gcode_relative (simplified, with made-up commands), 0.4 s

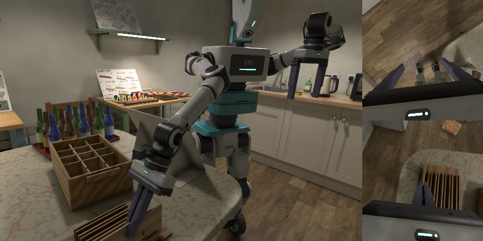R 546 -656 825, 20 -46 -87, -92 -40 0, 4. L 439 36 1128, 0 0 -100, 0 -100 0, 128. Base. Camera 994 -726 1250, -87 39 -28, 40 92 4

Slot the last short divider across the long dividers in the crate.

T1 G91 G1 X-29.7 Y-5.9 Z69.4 A-0.1 B-0.2 C-0.4 S0.3
